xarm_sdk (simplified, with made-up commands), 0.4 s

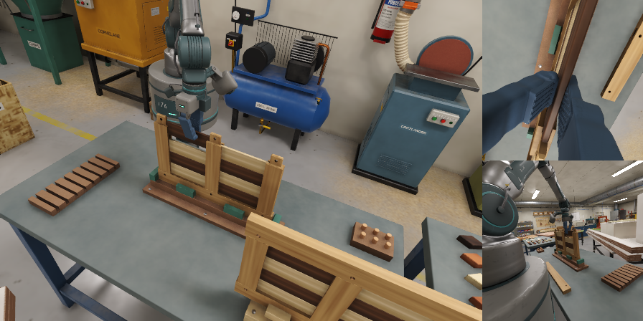R 521 357 1053, -1 0 -100, -100 4 1, 7. Base. Camera 1137 716 1535, -74 -24 -63, -39 92 10
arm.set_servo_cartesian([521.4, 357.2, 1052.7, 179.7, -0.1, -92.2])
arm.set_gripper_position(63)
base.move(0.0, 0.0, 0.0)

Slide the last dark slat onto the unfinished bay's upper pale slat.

arm.set_servo_cartesian([521.1, 356.2, 1035.4, 179.8, 0.0, -92.2])
arm.set_gripper_position(0)
base.move(0.2, -0.3, 0.0)
